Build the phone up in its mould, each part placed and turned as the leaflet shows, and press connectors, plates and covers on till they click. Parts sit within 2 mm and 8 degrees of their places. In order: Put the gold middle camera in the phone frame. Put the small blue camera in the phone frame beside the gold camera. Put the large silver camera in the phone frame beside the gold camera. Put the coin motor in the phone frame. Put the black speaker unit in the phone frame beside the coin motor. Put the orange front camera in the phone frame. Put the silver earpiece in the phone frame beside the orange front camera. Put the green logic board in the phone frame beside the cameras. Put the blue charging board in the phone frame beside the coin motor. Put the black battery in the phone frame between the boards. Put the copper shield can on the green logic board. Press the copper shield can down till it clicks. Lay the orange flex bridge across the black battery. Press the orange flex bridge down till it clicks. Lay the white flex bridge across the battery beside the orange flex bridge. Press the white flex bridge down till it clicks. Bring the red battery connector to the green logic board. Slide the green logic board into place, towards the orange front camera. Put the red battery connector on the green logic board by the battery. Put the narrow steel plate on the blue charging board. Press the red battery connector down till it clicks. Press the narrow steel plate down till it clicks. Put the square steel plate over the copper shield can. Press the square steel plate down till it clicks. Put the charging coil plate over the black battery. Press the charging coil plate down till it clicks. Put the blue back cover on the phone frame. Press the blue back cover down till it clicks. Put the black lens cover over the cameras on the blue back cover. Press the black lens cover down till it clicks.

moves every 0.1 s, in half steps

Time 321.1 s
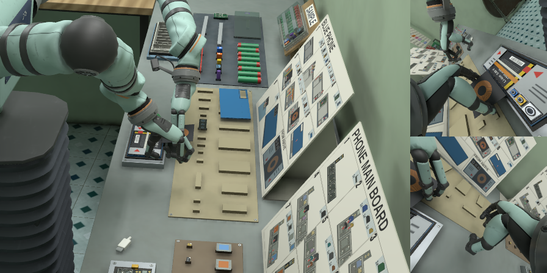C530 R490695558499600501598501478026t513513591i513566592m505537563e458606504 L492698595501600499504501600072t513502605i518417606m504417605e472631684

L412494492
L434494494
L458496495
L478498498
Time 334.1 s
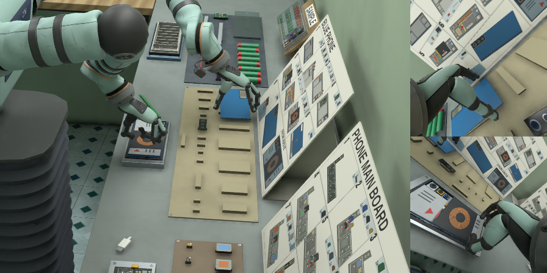C530 R475700584495600501598505478026t513513591i513566591m505537563e468611531 L530700632501600500400501500080t512510603i517416606m504411605e469625689

hold
hold
R489502506501500504500
R479508515500500510500
R475508516502500512500
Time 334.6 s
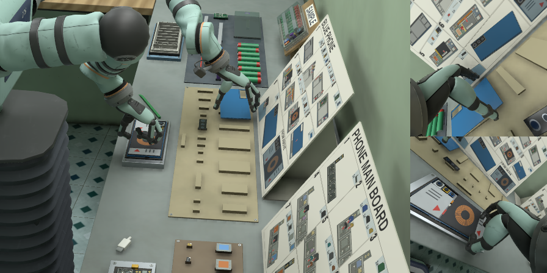C530 R472701586490599502597510478026t513513591i513566591m505537563e469612532 L530700632501600500400501500080t512510603i517416606m504411605e469625689

R475508516502500511500
R485506508
R494504501
R496502499
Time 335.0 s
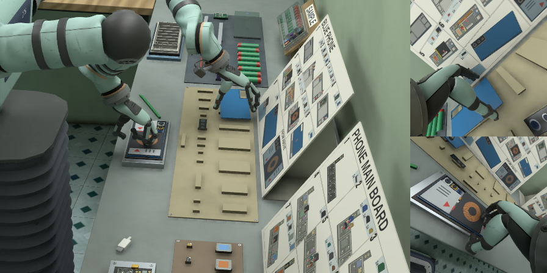C530 R470703588486599502597514478026t513513591i513566591m505537563e470614533 L530700632501600500400501500080t512510603i517416606m504411605e469625689

R498502500
R498500500502502500500
R496498499
R496498499500502500500
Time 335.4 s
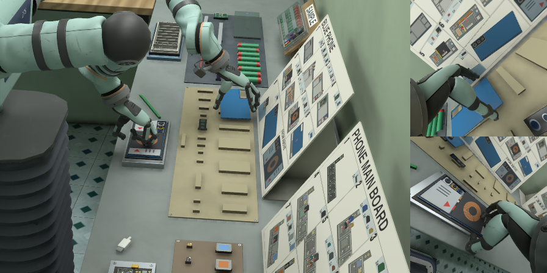C530 R469703588486599503596514477026t513513591i513566591m505537563e470615533 L530700632501600500400501500080t512510603i517416606m504411605e469625689

hold
R498496498
R498494498
R498492500
